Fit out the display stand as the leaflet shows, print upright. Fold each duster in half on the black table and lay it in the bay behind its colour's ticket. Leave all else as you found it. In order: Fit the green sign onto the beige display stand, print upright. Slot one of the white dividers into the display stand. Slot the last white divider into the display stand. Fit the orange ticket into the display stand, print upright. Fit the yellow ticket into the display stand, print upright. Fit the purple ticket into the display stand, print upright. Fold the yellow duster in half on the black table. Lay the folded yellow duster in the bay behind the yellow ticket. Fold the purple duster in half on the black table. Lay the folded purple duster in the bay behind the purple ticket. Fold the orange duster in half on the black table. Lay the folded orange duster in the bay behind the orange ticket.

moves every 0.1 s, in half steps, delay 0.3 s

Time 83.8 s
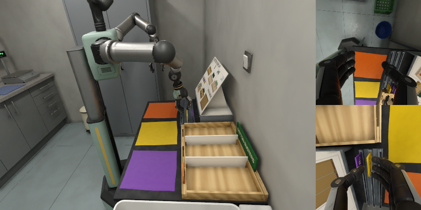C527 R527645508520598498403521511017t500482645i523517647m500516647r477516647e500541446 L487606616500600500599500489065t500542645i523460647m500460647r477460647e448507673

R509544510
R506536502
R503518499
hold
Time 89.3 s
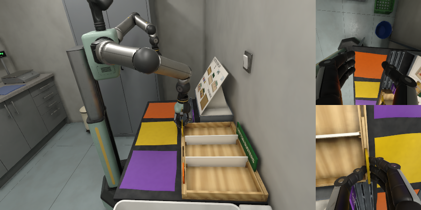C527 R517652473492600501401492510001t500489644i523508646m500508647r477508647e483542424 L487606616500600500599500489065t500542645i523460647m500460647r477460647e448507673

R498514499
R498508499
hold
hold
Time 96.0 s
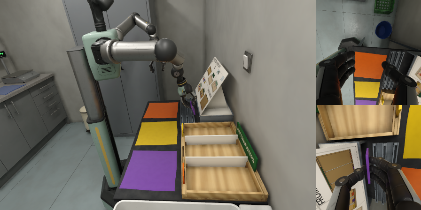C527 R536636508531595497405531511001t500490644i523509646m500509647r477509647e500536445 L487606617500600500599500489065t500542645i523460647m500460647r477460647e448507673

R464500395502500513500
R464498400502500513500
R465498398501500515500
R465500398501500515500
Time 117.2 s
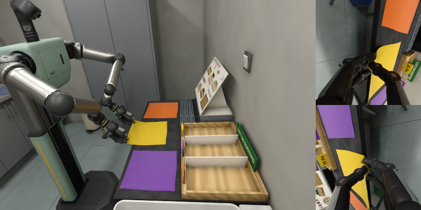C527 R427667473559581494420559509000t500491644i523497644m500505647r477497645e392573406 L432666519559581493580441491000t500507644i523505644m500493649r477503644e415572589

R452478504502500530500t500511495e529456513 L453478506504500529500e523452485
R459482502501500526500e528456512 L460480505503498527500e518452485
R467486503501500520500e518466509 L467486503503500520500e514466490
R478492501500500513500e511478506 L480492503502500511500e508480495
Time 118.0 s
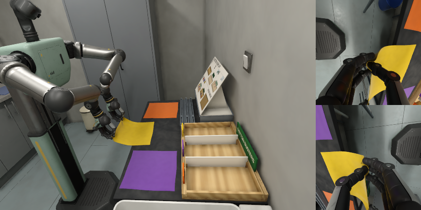C527 R409660474526596497404526510000t500491644i523496643m500505647r477497645e397565408 L415659521526596497596473490000t500507644i523506644m500493649r477503645e419563587

R511488498501502504500e509474499 L513488500501500503500e506474500
R527474497502502507500e516446502 L530474498500500506500e511450500
R547458494502500511500e521422501 L548460496500500511500e508446507
R562450493503500516500e515428499 L563454497503500516500e508438503
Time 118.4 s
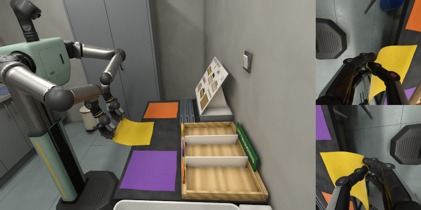C527 R409660474525597497404525510000t500491644i523496643m500505647r477497645e398563408 L415659521525597497596475489000t500507644i523506644m500493649r477503645e420561586

R579452493501500520500 L577458494502500518500e510434495
R591462489503500522500 L588466492503500520500
R594482487503500522500 L591486490503500522500
R597502486503500522500 L593504491501500522500
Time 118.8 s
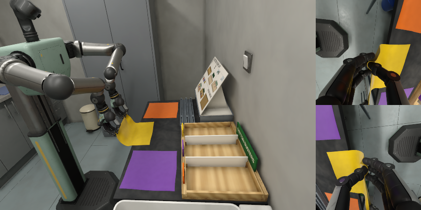C527 R420651473516599498402516512000t500491644i523496643m500505647r477497645e401549408 L426651520516599498598484489000t500507644i523506644m500493649r477503645e422548586

R589532490502500518500 L585528495502500518500
R578552490502500513500 L576544496503500516500
R563560491502498511500 L562554495502500513500
R552560491500500511500 L553558496501500509500
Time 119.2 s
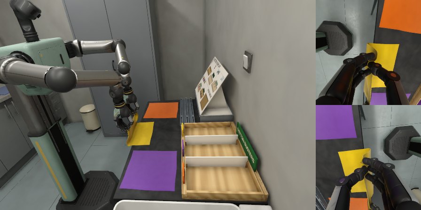C527 R441650471499600500401498512000t500491644i523496643m500505647r477497645e405549417 L445650517500600500599500489000t500507644i523506644m500493649r477503645e424547578

R541558492499500508500 L541556498502500507500
R534550493500500506500 L532548501500500506500
R529534496 L530534500
R525518494 L525520501500500500500
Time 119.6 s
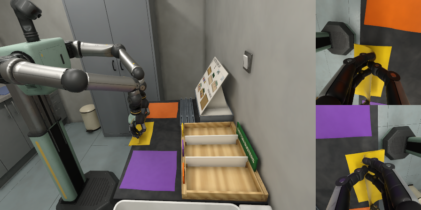C527 R453663470488599501401488512000t500491644i523496643m500505647r477497645e408557433 L458662516489599501599511489000t500506644i523506644m500493649r477503645e423555563

R515508495 L515508501
hold
hold
hold
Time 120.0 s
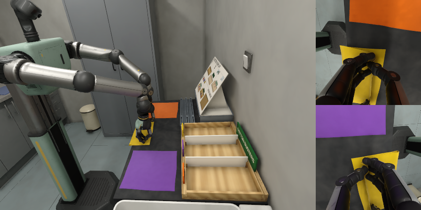C527 R459669469485599502402485512000t500491644i523496643m500505647r477497645e409561443 L463668515485599501598515489000t500507644i523506644m500493649r477503645e421560554

Rt500510495i500501500m500491496r500498498 L501498503501500496500t500491495i500498500m500512495r500501499
R499498497499498496500t500498499i500513503m500503499r500510501 L501498503500500494500t500503499i500486503m500500498r500489502
R501496496500498494500t500483501i500525504m500519500r500521502 L501496503500502494500t500519501i500474503m500483498r500477502
R503494497500500494500t500476501i500527503m500525500r500533502 L501496503499500496500t500526501i500471502m500477498r500474501
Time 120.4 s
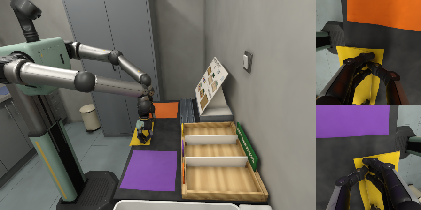C527 R459670469486599502402486512000t500491644i523496643m500506647r477497645e409562444 L463668515486599501598514489000t500507644i523506644m500493649r477503645e421560554

R504494499499500496500t500478501i500525501m500521500 L503496499499500496500t500524501i500479501r500474500
R504496499498500495500i500516500m500513499 L507496498499500496500t500515500i500483500m500487499r500483500
R509496499500500494500 L509496499499500496500t500507500
R509494499500500494500m500502500 L509494499500500494500i500494500m500497500
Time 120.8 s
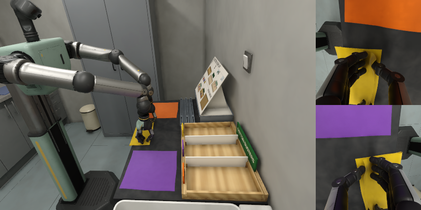C527 R460669469489599502401489511030t500476645i523519647m500524647r477521647e409561440 L465668516490599501599510489029t500524645i523481646m500477647r477481646e422559556

R505480498499500491500 L504482499500500489500
R494466500497500486500 L495466502497500484500
R474460501497500478500 L477458504497500478500e505484580
R457458506497500473500e480486410 L460458505497500473500e500494587
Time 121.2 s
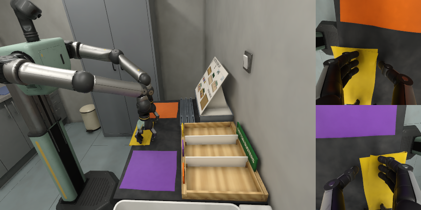C527 R463668468493600501401493511048t500466645i523531647m500532647r477532647e409559438 L467667515494600501599506489048t500534645i523469646m500468646r477469646e422558558

R442462507498500471500 L445464505496500471500
R424472509497500467500 L428472506497502467500
R420482509497500463500 L423482508496502464500
R426492509497500463500 L430492506496500464500
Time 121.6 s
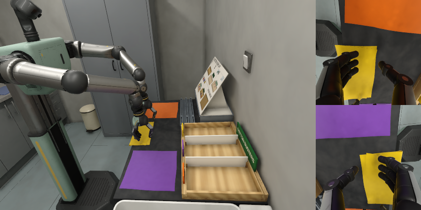C527 R458660469510599498401510511048t500466645i523532647m500532647r477532647e405555419 L462659516511599499599489489048t500534645i523468647m500468647r477468646e423554577

R437500509496500464500 L438500505496500464500
R445504505495500466500 L447504504495500466500
R458504504497500473500 L460504505497500473500
R471502504499500480500 L471502502499500480500
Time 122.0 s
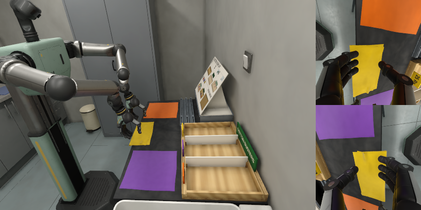C527 R442657471537593496408537511048t500466645i523532647m500532647r477532647e400557408 L448656517537593496592463490048t500534645i523468647m500468647r477468646e421556587

R484502503498500489500 L480502501498500487500
R493500502
hold
hold
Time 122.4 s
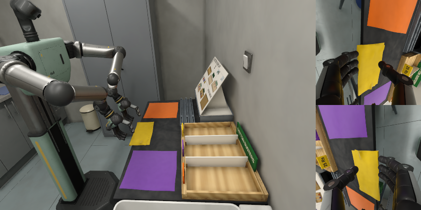C527 R435657471553584494416553510048t500466645i523532647m500532647r477532647e399560408 L440657518553584494584446491048t500534645i523468647m500468647r477468646e420560587

hold
hold
hold
L496496499
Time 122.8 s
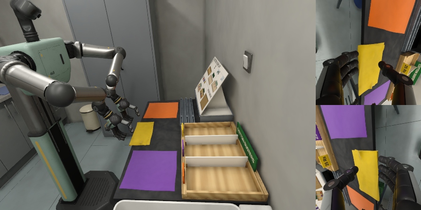C527 R435658471554584494416554510048t500466645i523532647m500532647r477532647e399561408 L440657518555584494583445491048t500534645i523468647m500468647r477468646e420560587

hold
L498498499
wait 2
R496510505500500494500 L494514500500500494500
R494526511499500485500 L491532501498500487500
R491544514497500478500e504530525 L486550503497502480500
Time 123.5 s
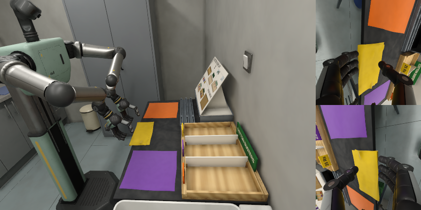C527 R435658471554584493416554510048t500466645i523532647m500532647r477532647e399561409 L440657518555584494583445491048t500534645i523468647m500468647r477468646e420560586

R491554518497498473500e513522541 L488560504497502473500
R501552515499498474500e521506554 L501556504499500474500
R512544509499500478500e526498563 L516544502497500480500
R523530502499500485500e523492553 L529526498497500486500
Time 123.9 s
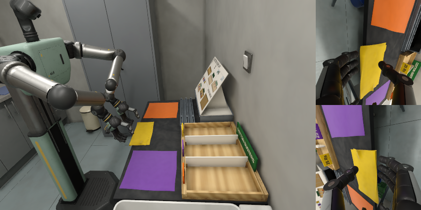C527 R434665474563577493423564509048t500466645i523532647m500532647r477532647e400566414 L439665518564577493576436491048t500534645i523468647m500468647r477468646e419566583

R525516501499500491500 L529512498498500493500
R515506499 L515504499
hold
hold
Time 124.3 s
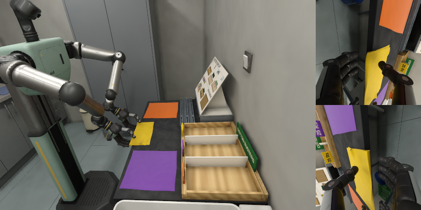C527 R438673475573567492433574508048t500466645i523532647m500532647r477532647e404566424 L443673518573567492567426493048t500534645i523468647m500468647r477468646e421565573

hold
R497498501t500502500i500498500m500498500r500497500 L497496501t500498500i500502500m500502500r500501500
R497496501t500505500i500495500m500495500r500494500 L497494501t500495500i500505500m500505500r500505500
Ri500495500m500495500 L496492501m500505500
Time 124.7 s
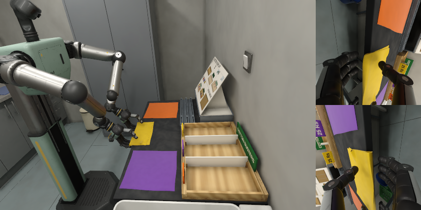C527 R439674475574567492434575508048t500466645i523532647m500532647r477532647e404566424 L444674518574567492567426493048t500534645i523468647m500468647r477468646e421564573

R496496501t500505500i500495500m500495500r500494500 Lt500495500i500505500m500505500r500505500
R496494501t500505500i500495500m500495500r500494500 L496494499t500495500i500505500m500505500r500505500
Rt500505500i500495500m500495500r500494500 L496494499t500495500i500505500m500505500r500505500
Rt500505500i500495500m500495500r500494500 L496494501t500495500i500505500m500505500r500505500
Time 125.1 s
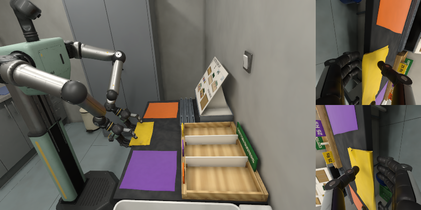C527 R439673475574567492434574508040t500470645i523528647m500527647r477527647e404566424 L444673518574567492567426493040t500530645i523472647m500472647r477472646e421564574

R498498499t500505500i500495500m500495500r500494500 L496496501t500495500i500505500m500505500r500505500
Rt500505500i500495500m500495500r500494500 Lt500495500i500505500m500505500r500505500
R496498499t500505500i500495500m500495500r500494499 Lt500495500i500505500m500505500r500505500
Rt500505500i500495500m500495500r500494499 L496500501t500495500i500505500m500505500r500505500
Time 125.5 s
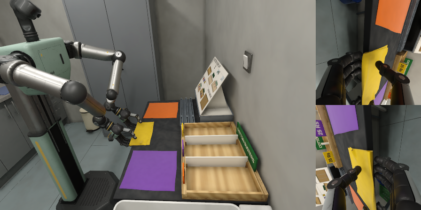C527 R439673475574567492434574508029t500475645i523522647m500522647r477520647e404566424 L444672518573567492567426493029t500525645i523478647m500478647r477478646e421564574

Rt500505500i500495500m500495500r500494500 Lt500495500i500505500m500505500r500505500
R497500501t500505500i500494500m500495500r500495500 L496500501t500495500i500505500m500505500r500505500
Rt500505500i500494500m500495500r500495500 L496500499t500495500i500505500m500505500r500505500
Rt500505500i500494500m500495500r500494500 L496502499t500495500i500505500m500505500r500505500
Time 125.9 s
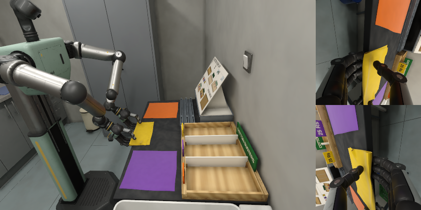C527 R439673475574567492434574508019t500480645i523517647m500517647r477514647e404566424 L444672518573567492567426493019t500520645i523483647m500483647r477483646e421564574

R497500501t500505500i500494500m500494500r500495500 Lt500495500i500505500m500505500r500505500
Rt500505500i500494500m500494500r500494500 Lt500495500i500505500m500505500r500505500
Rt500505500i500494500m500494500r500500499 Lt500495500i500505500m500505500r500505500
Rt500505500i500494500m500494500 L498498499t500495500i500505500m500506500r500505500
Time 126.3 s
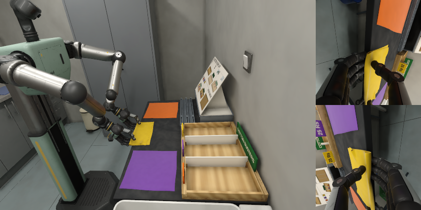C527 R438673475574567492434574508007t500486645i523509647m500510647r477507647e404566424 L443673518573567492567426493007t500514645i523490647m500489647r477489647e421565574

R501498503t500504499i500498499m500493499r500501499 Lt500494500i500505500m500506500r500505500
R501498504t500507497i500495498m500495497r500495499 L497498497t500498499i500506500m500508499r500505500
R501496504t500508496m500494497r500493499 Lt500493497i500502499m500506497r500502499
R501492504i500495498 L499494497t500487495i500505498m500509496r500505498
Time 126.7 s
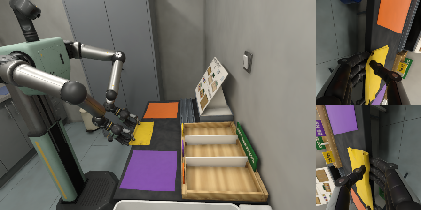C527 R438673475574567492434574508002t500488646i523505648m500507648r477506646e403567424 L443672518574567492567426493001t500512646i523495647m500493648r477495647e421565574

R502488505 L499488497t500488495i500503498m500508496r500503498
R502484505 L499484497t500490496i500502499m500507497r500502499
R501482503 L499484497m500508497
R502486501 L498490499t500490496i500501500
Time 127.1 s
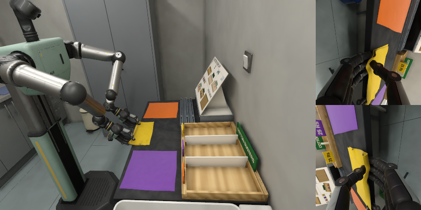C527 R438672476574567492433574508000t500489645i523504647m500507648r477504647e403567423 L443672518573567492567426493000t500511646i523498646m500493648r477499646e421565575

Ri500498499 Lm500509497r500501500
Rt500507497 Lt500489495i500502499m500510496
Rt500508497i500498499m500493497r500499499 Lt500488495r500502499
Rt500509496r500498499 Lt500488494i500502499m500511495
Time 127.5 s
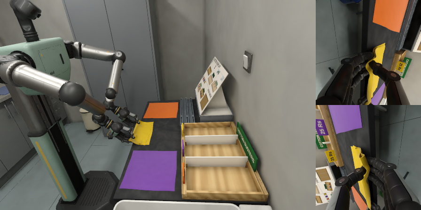C527 R439670476574567492434574508000t500490645i523501646m500507648r477500646e403566422 L443669517573567492567426493000t500509646i523500646m500492649r477500645e421565576

R498492499501500503500t500509496i500498499m500492496 L498492499501500503500t500487494m500512495r500502499
R500478500501500509500t500510496m500491496r500498499 L502476501502500507500t500487494i500502499m500513495r500502499
R502458501503502516500i500498499m500490496 L504460499503502514500t500486494r500502499
R497440501509504522500t500510495r500498499e473508445 L508440496507506522500t500486493i500502499m500514494r500502499e495480543
